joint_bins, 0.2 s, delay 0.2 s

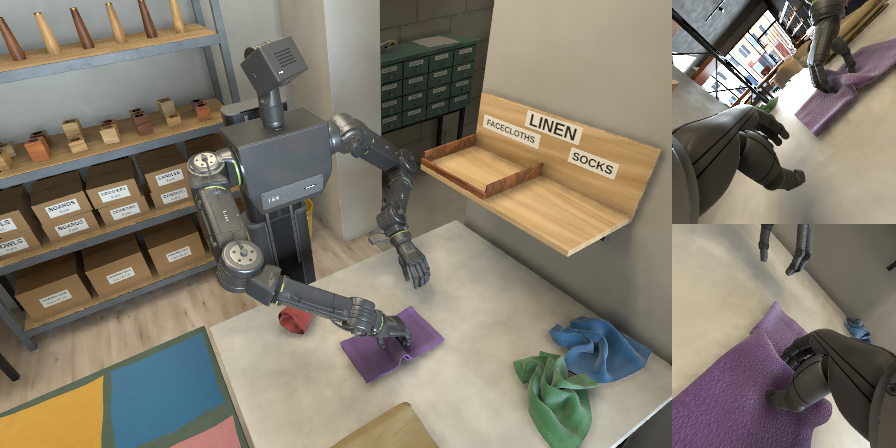R joints 73 11 -107 63 117 -37 -55, 519 62 17, 0 0 -100, 1 100 0, 38, tips 13 17 104, 18 67 105, 3 67 105, -11 67 102, -23 69 92. L joints -17 52 -23 133 -9 -48 56, 405 222 57, 34 -4 -94, -93 11 -34, 44, tips 13 -11 104, 18 -67 105, 3 -67 105, -11 -68 102, -23 -70 91. Torso joints 716. Base. Camera 1081 -342 907, -73 36 -58, 49 87 -8

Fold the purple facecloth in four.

128 128 128 128 128 128 128 166 128 127 128 128 128 128 128 129 128 128 128 128 128 128 128 128 128 128 128 128 128 128 139 128 128 128 128 128 128 128 128 128 128 128 128 128 128 128 128 128 128 128
